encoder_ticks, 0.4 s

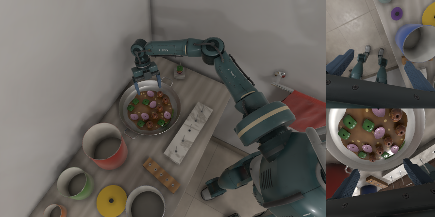R joints 39 95 -55 60 -58 92 -123, 287 -636 173, 2 41 -91, -100 6 1, 95. L joints 98 9 -82 76 96 -101 69, 480 -11 302, 0 0 -100, 0 -100 0, 110. Torso joints 479. Base. Camera 474 -89 1083, -20 -41 -89, -91 42 1
2486,3129,1426,2736,1388,3090,649,95,3164,2145,1118,2916,3137,898,2833,110,479,0,0,2048

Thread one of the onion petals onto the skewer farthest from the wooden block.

2482,3059,1441,2697,1290,3131,484,85,3164,2145,1118,2915,3137,898,2832,110,479,0,0,2048
